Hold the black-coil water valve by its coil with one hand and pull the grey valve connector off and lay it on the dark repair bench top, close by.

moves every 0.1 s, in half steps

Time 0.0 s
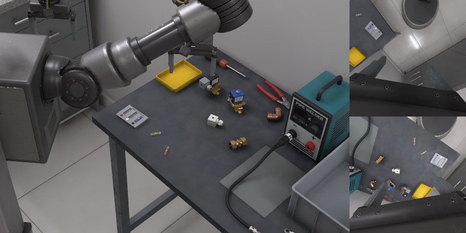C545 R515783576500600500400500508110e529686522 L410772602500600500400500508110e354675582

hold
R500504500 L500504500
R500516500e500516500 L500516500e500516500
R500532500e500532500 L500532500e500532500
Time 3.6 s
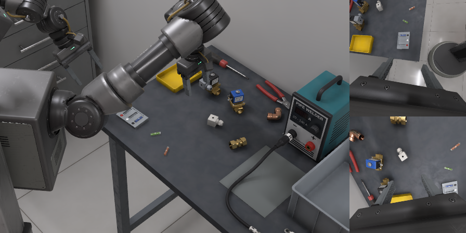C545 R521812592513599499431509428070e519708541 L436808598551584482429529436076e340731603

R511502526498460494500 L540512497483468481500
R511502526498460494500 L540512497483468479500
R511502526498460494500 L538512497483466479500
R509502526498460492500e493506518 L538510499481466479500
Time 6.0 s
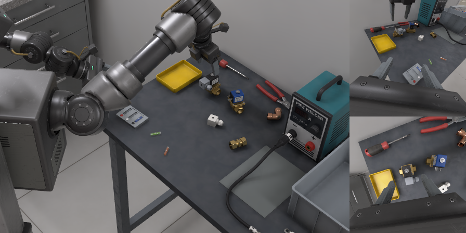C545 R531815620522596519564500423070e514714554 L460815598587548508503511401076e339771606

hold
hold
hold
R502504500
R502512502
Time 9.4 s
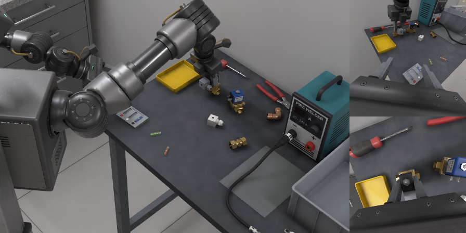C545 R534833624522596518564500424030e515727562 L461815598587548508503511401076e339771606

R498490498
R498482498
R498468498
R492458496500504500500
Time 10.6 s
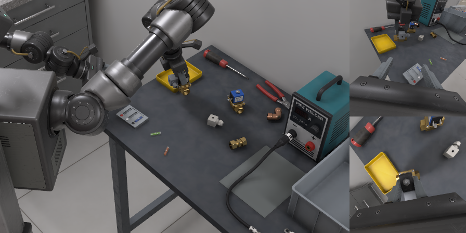C545 R506822612525596515534506406030e511715560 L461815598587548508503511401076e339771606

R396502458504536504500e479504527
R400502460504536504500e475510533
R409502463504532504500e471508533
R423500471504526504500
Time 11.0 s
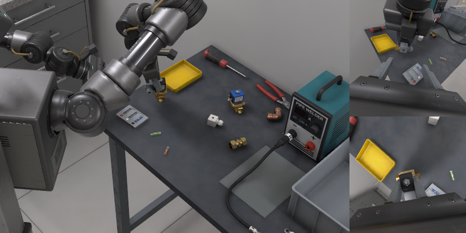C545 R488823605526596513511510401030e506717566 L461815598587548508503511401076e339771606

R447500478502518502500
R465498485500512502500e487506516
R484498491500506500500
hold
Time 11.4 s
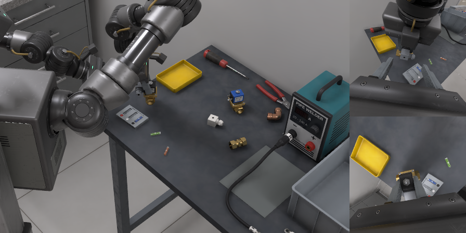C545 R482824602526596511504511401030e503718570 L461815598587548508503511401076e339771606

hold
R498496500
hold
hold
L504502500
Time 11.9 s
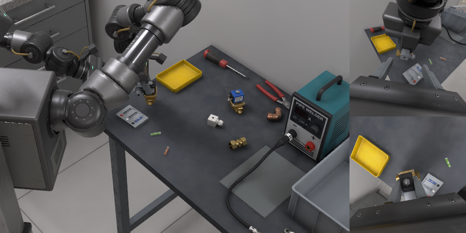C545 R482824602526596511504511401030e502718570 L461815598587548508503511401076e339771606

L512506500
L524512501
L532516501
L538520503
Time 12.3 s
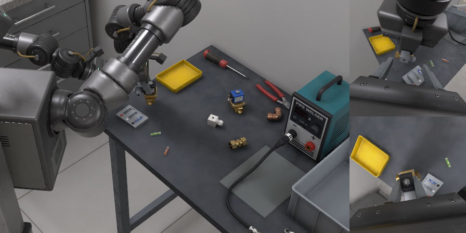C545 R482824602526596511504511401030e502718570 L466818598587548508503511401076e343773605

L538522503
L536520503
L528516501
L518510499
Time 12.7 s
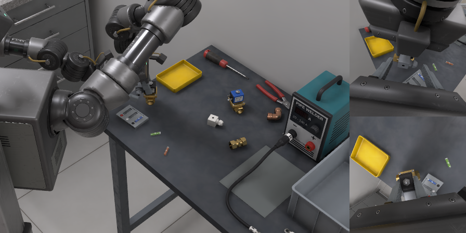C545 R482824602526596511504511401030e502718570 L473822599587548508503511401076e350776602

L510504500
L504500500
hold
L500500500
L500500500500500500460
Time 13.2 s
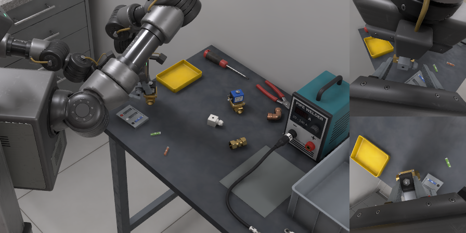C545 R482824602526596511504511401030e502718570 L474822599587548508503511401076e351776601

L500500500500500500460
L498498500500500500460
L498498498500500500460
L498498498500500500460
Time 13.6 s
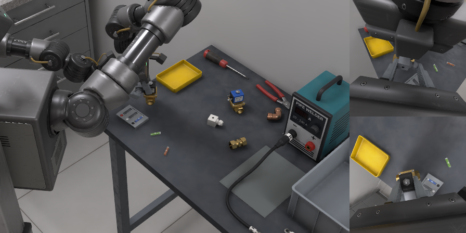C545 R482824602526596511504511401030e502718570 L474822599587548508503511401048e351776601

L500498498500500500490
L500498500500500500490
L500498500500500500490
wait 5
L496500498
L494500500
L488498500500498502500
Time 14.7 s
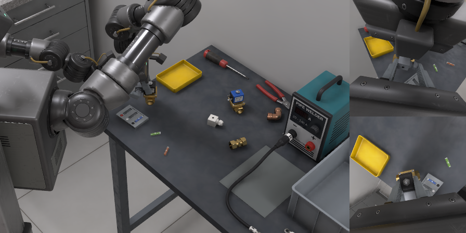C545 R481824602526596511504511401030e502718570 L473822599587549508503510401048e351776601

L484498503500498504500
L480498503502498506500
L476500503502498506500
R510498498500502496500 L470502503500498506500
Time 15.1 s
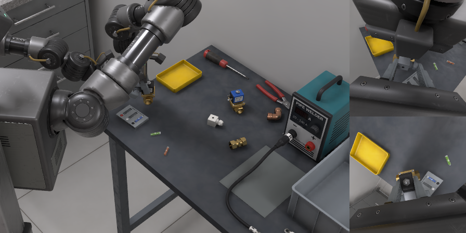C545 R480823602524596512504511401030e503717569 L472822599586551509504511401048e350775602

L466502503
L468502503500496504500
R504498500 L478500503
L494498498
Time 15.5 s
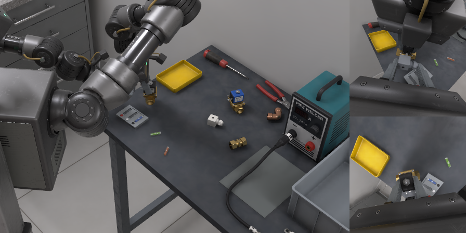C545 R481824602526596511503511401030e502718570 L467822600585552510505511401048e346774603

hold
hold
hold
hold
R510496504500496500500 L494500500
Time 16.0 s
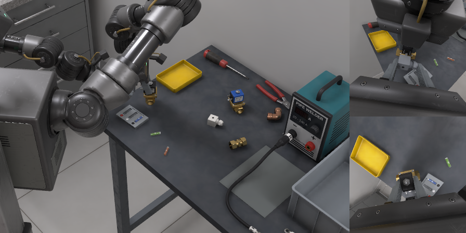C545 R482824602526596511503511401030e502718570 L467822600585552510505511401048e346774603

R524496509500490500500 L494502500
R549494518498482498500 L498506508498498498500
R571494525498474496500 L511512516496496498500
R591494533496468496500 L527520527496492496500
